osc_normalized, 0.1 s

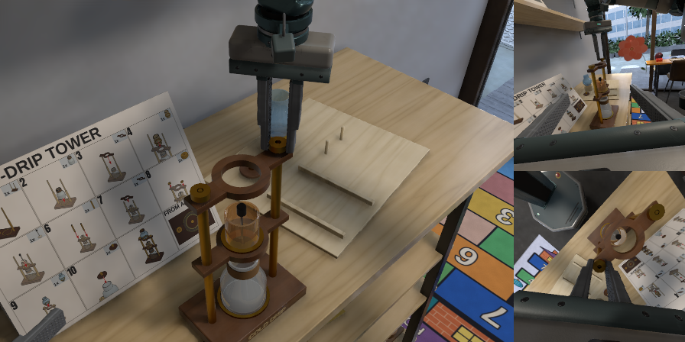R 531 -7 1141, 0 0 -100, 89 46 0, 25. L 484 358 1112, 19 -98 -10, -98 -19 0, 128. Camera 189 480 1611, 46 -59 -67, -78 -62 1

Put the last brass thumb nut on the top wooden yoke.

[-0.004, 0.003, 0.003, -0.001, 0.000, -0.316, 1.00, 0.000, 0.000, 0.000, 0.000, 0.000, 0.000, -1.00]
